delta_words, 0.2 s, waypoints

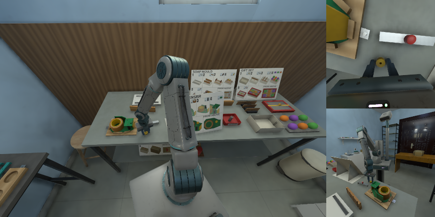R -130 716 443, 0 100 0, 91 0 42, 34. Base. Head -25 46. Camera 732, 0 72 70, 100 0 0

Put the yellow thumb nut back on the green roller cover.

R down 2 tipaway 0 B500500500 E499500
